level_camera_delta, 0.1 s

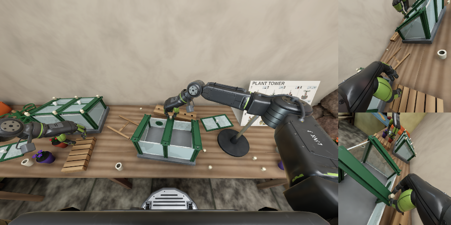R 10 492 402, -1 100 1, -99 -1 16, 4, tips 15 33 124, 16 59 125, 7 45 63, -10 43 56, -22 42 51. L -449 508 268, 0 100 0, -65 0 -76, 29, tips 15 -25 124, 24 -69 126, 6 -69 125, -10 -40 66, -21 -39 60. Base. Head 0 49. Camera 650, 0 75 66, 100 0 0

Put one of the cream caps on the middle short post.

R500500500500500500496t501500500i500499500m500500500r500500500l501499501 L500500500500500500499t500500500i500500500m500500500r500501500l500500500 B500500500
